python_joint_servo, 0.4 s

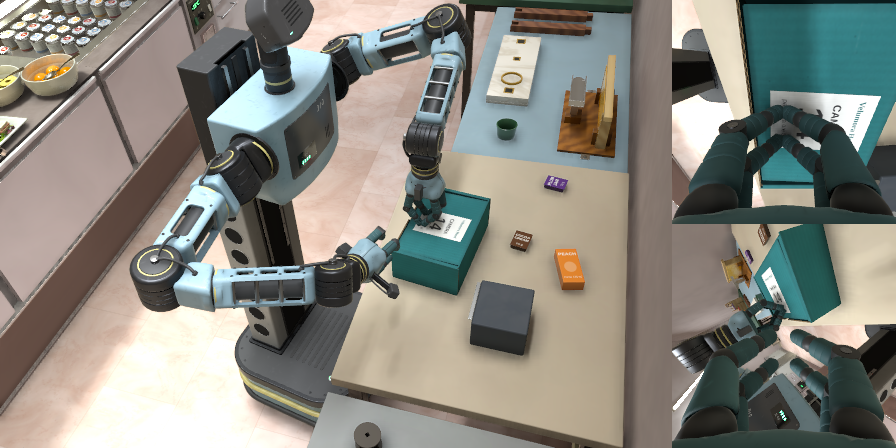R joints 113 89 -118 119 -31 61 -57, 381 -186 987, 0 89 -46, -38 -43 -82, 13, tips 19 -15 131, 19 14 131, -19 14 131, -19 -14 131. L joints 113 19 -111 109 -73 72 85, 387 15 902, 0 0 -100, 100 4 0, 0, tips 19 4 131, 19 -6 131, -19 -7 131, -19 4 130. Torso joints 627. Base. Camera 800 -978 1937, -40 60 -70, 88 47 -10
right.servo_j([1.964, 1.549, -2.051, 2.084, -0.541, 1.064, -0.996])
right.gripper.move(0.013)
right.move_thumb(0.019, -0.015, 0.131)
right.move_index(0.019, 0.014, 0.131)
right.move_middle(-0.019, 0.014, 0.131)
right.move_ring(-0.019, -0.014, 0.131)
left.servo_j([1.973, 0.333, -1.936, 1.895, -1.273, 1.251, 1.484])
left.gripper.move(0.000)
left.move_thumb(0.019, 0.004, 0.131)
left.move_index(0.019, -0.006, 0.131)
left.move_middle(-0.019, -0.007, 0.131)
left.move_ring(-0.019, 0.004, 0.130)
torso.move(0.627)
base.move(0.000, 0.000, 0.000)

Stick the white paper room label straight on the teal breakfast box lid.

left.servo_j([2.009, 0.349, -1.890, 1.889, -1.221, 1.303, 1.465])
left.move_thumb(0.019, -0.006, 0.126)
left.move_index(0.019, 0.011, 0.123)
left.move_middle(-0.019, 0.010, 0.123)
left.move_ring(-0.019, -0.009, 0.123)
